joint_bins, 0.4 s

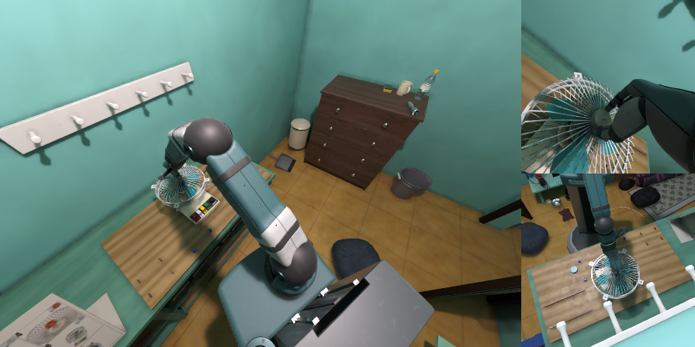R joints -16 42 93 9 0, 678 189 1002, 0 0 -100, 96 27 0, 21, tips 15 21 124, 15 70 126, 7 44 63. Torso joints 718. Base. Camera 5 132 1666, 54 -35 -77, -54 -84 0

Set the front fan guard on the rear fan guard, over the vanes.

128 130 130 121 131 15 128 128 128 128 128 128 128 128 128 128 128 128 128
